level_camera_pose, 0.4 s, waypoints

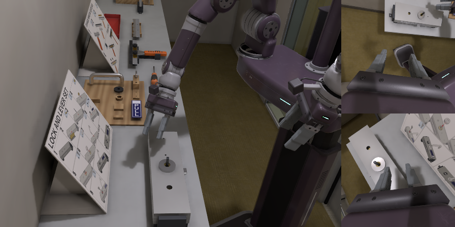R 2 727 950, -24 78 -58, -93 -2 36, 40. L 325 498 683, -33 93 14, 3 -13 99, 60. Base. Camera 879, 5 56 83, 100 -8 0
R501682487476578442407498536040 L581625421467593514503487599060 B500500500

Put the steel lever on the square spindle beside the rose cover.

R485683520461579453422498562040
